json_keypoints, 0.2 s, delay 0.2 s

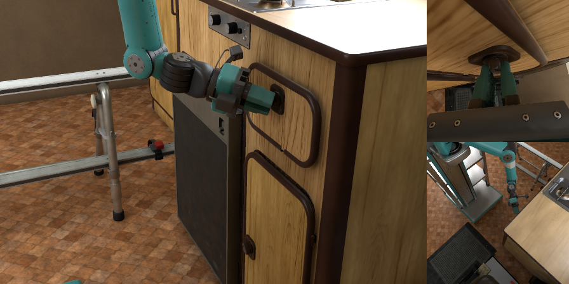R 707 -13 679, 79 -55 -27, 0 -44 90, 12. Camera 229 -867 1056, 35 83 -43, 92 -39 -1
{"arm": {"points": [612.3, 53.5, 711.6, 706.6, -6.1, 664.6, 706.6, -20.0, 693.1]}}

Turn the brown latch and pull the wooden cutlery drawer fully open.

{"arm": {"points": [621.5, 50.7, 737.2, 706.8, -1.1, 668.9, 706.8, -21.3, 690.8]}}
